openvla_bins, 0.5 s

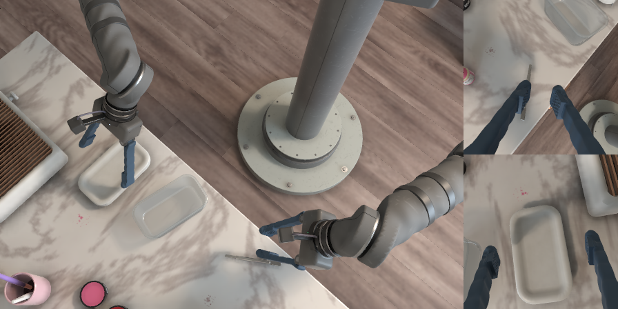R -280 15 996, -34 64 69, -74 -64 22, 124. L 72 179 905, -58 20 79, 17 -92 35, 30. Camera 1818, 1 -34 -94

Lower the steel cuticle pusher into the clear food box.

128 128 128 128 128 128 255 124 141 138 130 131 124 61
